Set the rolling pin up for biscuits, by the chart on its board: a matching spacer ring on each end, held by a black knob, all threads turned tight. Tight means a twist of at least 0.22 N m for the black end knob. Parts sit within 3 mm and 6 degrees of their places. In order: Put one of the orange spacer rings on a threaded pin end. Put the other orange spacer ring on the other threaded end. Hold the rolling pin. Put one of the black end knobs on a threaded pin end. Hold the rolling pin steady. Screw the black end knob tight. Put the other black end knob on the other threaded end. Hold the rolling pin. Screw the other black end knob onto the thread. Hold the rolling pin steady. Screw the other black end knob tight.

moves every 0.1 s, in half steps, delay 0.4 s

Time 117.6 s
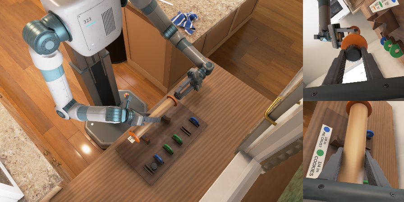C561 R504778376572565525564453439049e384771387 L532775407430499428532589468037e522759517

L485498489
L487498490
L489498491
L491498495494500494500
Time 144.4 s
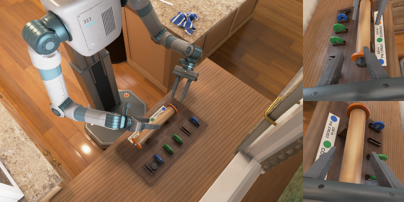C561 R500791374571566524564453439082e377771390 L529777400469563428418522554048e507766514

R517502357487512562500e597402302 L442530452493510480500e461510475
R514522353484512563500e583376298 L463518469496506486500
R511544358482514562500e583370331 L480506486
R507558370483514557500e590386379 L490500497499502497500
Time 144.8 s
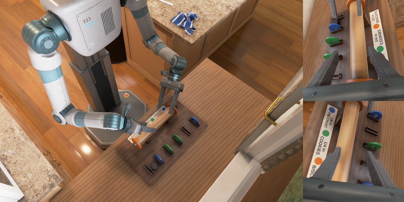C561 R497782359556581519571466438048e391766369 L511786386475564427430540559072e492771507

R504564394485512549500e585408422 L496498502
R502562422487510539500e574438457
R501550454490506524500
R499536478494504515500
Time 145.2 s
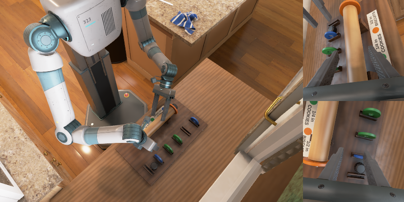C561 R500787334524597509575488435048e406745338 L505790380478565427436547561072e489772504

R500520493 L499498502
hold
R499500502498500499500
hold
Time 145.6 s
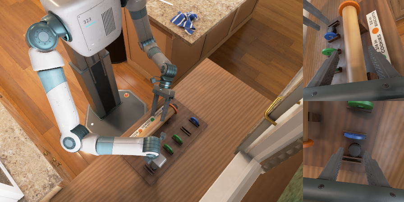C561 R501797321502600502573499431048e415737333 L505790380477564427437547561072e489772505

hold
hold
hold
R501498503
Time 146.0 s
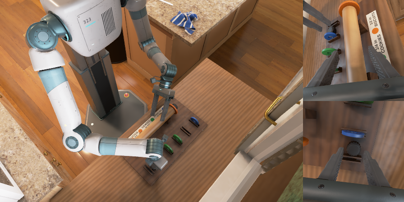C561 R501800320500600501572501431048e417737333 L505790380477564427437547561072e489772505

L501498503
hold
R501496503
hold
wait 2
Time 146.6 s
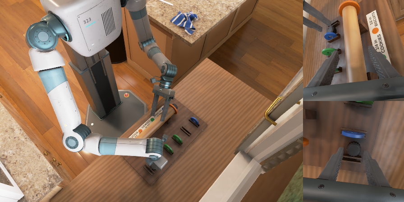C561 R501800320500600500572500431048e417737333 L505790380477564427437547561072e489772505

R499506502 L496506495
R500516500 L494512487
R500530500 L488524472
R498540499 L487532462
R497544501 L486536457
R497542501 L487534460
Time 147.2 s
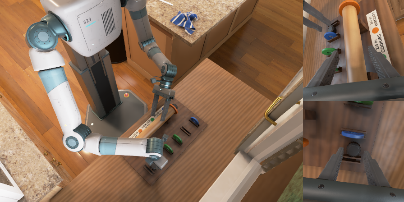C561 R501800320500600500572500431048e417737334 L505790380477564427437547561072e489772505

R499532502 L488526470
R499520502 L492518482
L496508491
R500502504500500500460 L498502496500500500460
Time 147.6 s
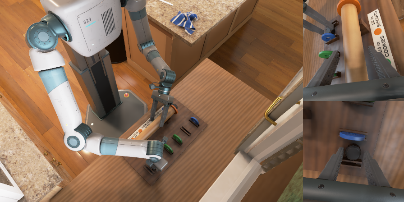C561 R501807320500600500572500431048e417738335 L503796373477564427437547561072e488773500

R500498504500500500460 L498498499500500500460
R501498503500500500490 L499498502500500500460
R499498502500500500490 L499498502500500500490
R499498502500500500490 L499498502500500500490
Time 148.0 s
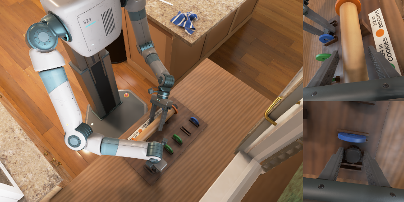C561 R501811320500600500572500431043e417739336 L502799370477564427437547561072e487773497

R499490502 L499498502500500500490
R498478503501498498500
R495460509507494492500 L499492502
R488446516515488483500e455500485 L499484502e497500494
R478440526528476468500e418506482 L501466505
R468438539540464452500e388510485 L504450509
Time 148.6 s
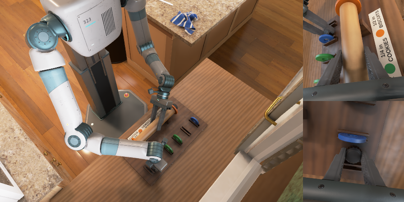C561 R501811320500600500572500431037e417739336 L501799370477564427437547561049e487773497

R461436547546456437500e366514491 L513440521
R457434554548454426500e361516504 L524438535
R454434554546456421500e368522520 L536436549
R453430553543458414500e382528535 L544438560
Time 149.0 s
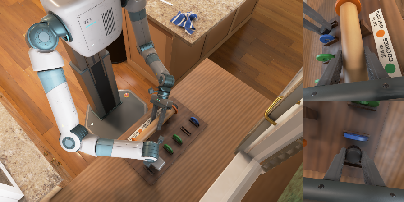C561 R500803322508599508577499436037e410739334 L502798370477565427436547562049e486773496

R454428552539462409500e402536549 L545444561
R452426551537468406500e424544562 L542452559
R452432558533474404500e447554578 L532462544
R454440563531480407500e469562588 L521472531
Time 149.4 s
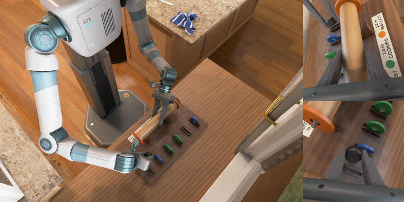C561 R493793330539583539587481455037e387742333 L505788374477565427437547561049e490772498

R465458572526486416500 L510484518
R478472573523492430500
R497484568515496451500
R511492557507498472500
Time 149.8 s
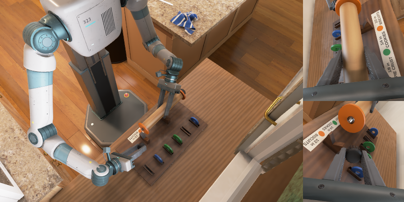C561 R485781339563544564575445464037e371749343 L512779384477565427437547561049e497771504

R516496540503498488500
R514498524
R506500513
hold
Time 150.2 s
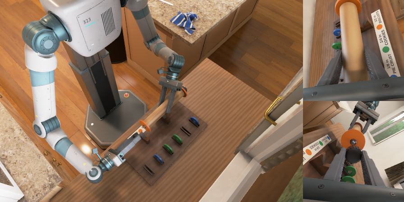C561 R480775352570503572546422458037e371760360 L513778386477565427437547561049e498770506

R500498504
hold
hold
R502498504 L501496503
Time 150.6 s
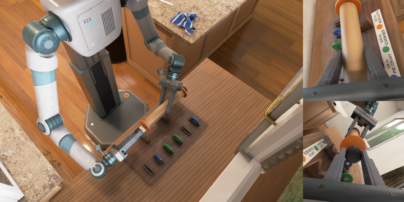C561 R482775355569500572544420458037e372761361 L514778386477565427437547561049e498770505

R503498506
R509498512501500498500
R511498516
R512498519501498498500
R513498517
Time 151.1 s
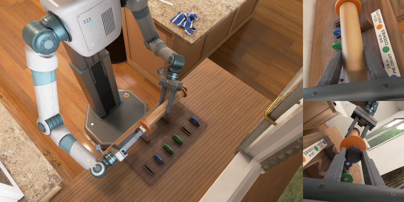C561 R483775356569500572544421458037e372761362 L513778386477565427437547561049e498770506

R511498516
R512498514
R511498513
R509498512
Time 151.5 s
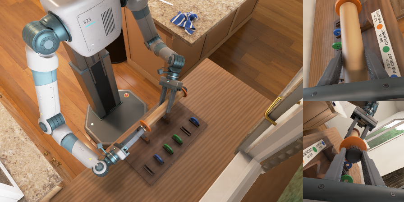C561 R485775358569499573544420458037e373762363 L514778386477565427437547561049e498770505

R507498511
R504498509506500506500
R502498508532500533500
R500498507563500567500
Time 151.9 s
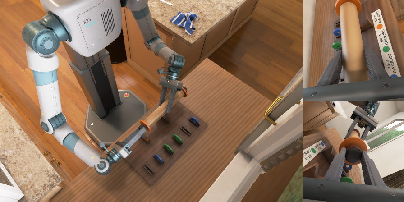C561 R487775360568499573544420458037e375762363 L514778386477565427437547561049e498770506

R501496505586498590500
R501496505595498600500
R501498505595498602500
R499498506597498603500 L496496500498500499500
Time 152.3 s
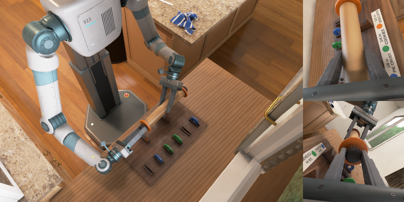C561 R487775361569499573551429451037e375762363 L514778386477565427437547562049e499770506

R499498506597498603500
R499498506597498603500
R501496505597496603500
R501496505597496603500
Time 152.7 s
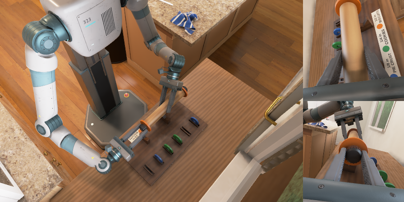C561 R488775361569499572572501431037e372759358 L514778386477565427436547561049e498770506

R500498507598496602500
R499498506598498602500
R499498506598498602500
R500496504597498603500
